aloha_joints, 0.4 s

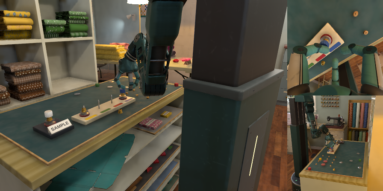R joints 33 22 107 37 -105 133, 463 -174 859, 0 0 -100, -85 -52 0, 33, tips 0 -26 137, 21 12 136, -21 12 137. Torso joints 623. Base. Camera -282 418 1145, 69 -65 -32, -68 -73 -1
[0.581, 0.379, 1.866, 0.650, -1.835, 2.324, 0.22, 0.000, -0.026, 0.137, 0.021, 0.012, 0.136, -0.021, 0.012, 0.137, 0.623, 0.000, 0.000, 0.000]

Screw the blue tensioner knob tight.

[0.532, 0.451, 1.761, 0.707, -1.891, 2.201, 0.22, 0.000, -0.024, 0.136, 0.021, 0.012, 0.136, -0.021, 0.013, 0.137, 0.623, 0.000, 0.000, 0.000]
